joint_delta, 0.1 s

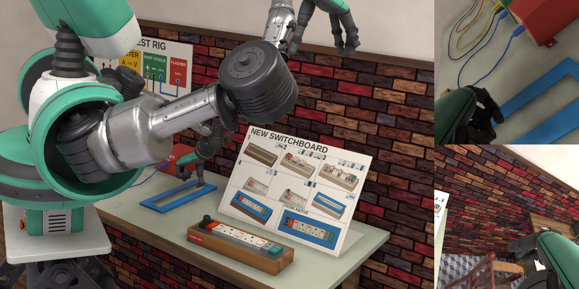R joints 122 37 -70 86 -97 105 -133, 475 -147 607, 0 0 -100, 100 0 0, 96, tips 15 -12 123, 21 106 124, 4 106 125, -13 107 122, -28 104 102. L joints 82 51 -113 61 74 -86 138, 464 507 54, -1 -1 -100, 52 -86 1, 28, tips 16 -15 112, 17 -73 107, 6 -44 74, -10 -40 65, -21 -39 59. Torso joints 354. Base. Camera -129 -1068 744, 38 87 -31, 92 -38 6

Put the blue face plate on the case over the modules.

R500500500501500500500500 L479485502477499514505497t500497496i500502500m500500499r500500499l500500501
